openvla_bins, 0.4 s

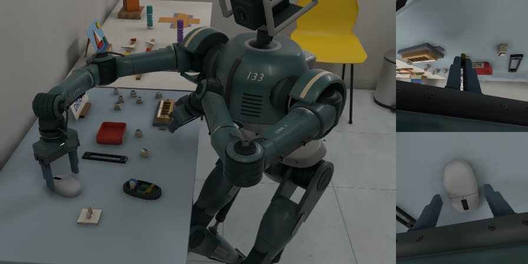R -359 117 1266, 3 87 49, -57 42 -71, 73. L -71 -17 1428, -50 42 76, -67 36 -64, 6. Base. Camera 1585, 3 -86 -52

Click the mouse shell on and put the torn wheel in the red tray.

126 142 138 128 127 127 159 128 128 128 128 128 128 0 128 128 128
